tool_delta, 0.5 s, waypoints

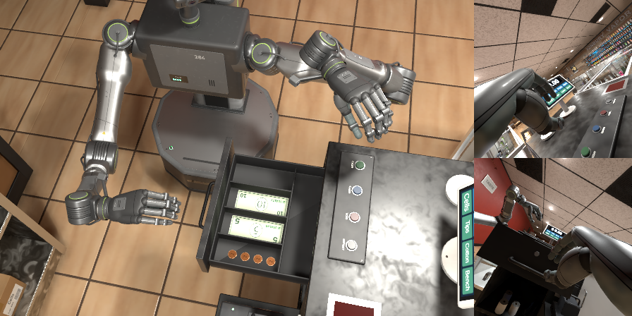R -251 1213 506, 83 56 1, 56 -82 -11, 27, tips 18 33 148, 25 78 149, 5 78 149, -15 79 144, -33 81 130. L 248 1002 596, 36 64 -68, -30 77 56, 50, tips 18 -22 148, 25 -89 149, 5 -89 149, -15 -90 145, -32 -92 130. Camera 2118, -5 88 47, 100 6 0

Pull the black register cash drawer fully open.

done
